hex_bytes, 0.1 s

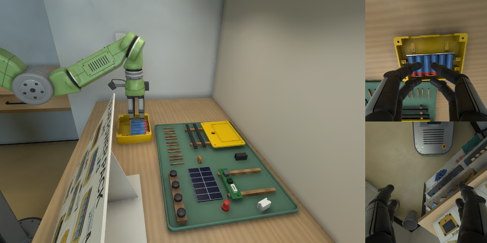R -444 274 113, 0 100 0, 54 0 84, 126, tips 18 -74 147, 18 74 147, -18 74 147, -18 -74 147. L -158 359 674, 0 100 0, -14 0 99, 17, tips 19 16 147, 18 -16 147, -18 -17 146, -18 17 146. Base. Camera 1237, 2 49 87, 100 -5 0

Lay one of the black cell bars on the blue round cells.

8037FB8008008008000008008008008008008008008008008008008008057FE7FC800800800DCD8008008008008008008008008008008008008CB87A7B7
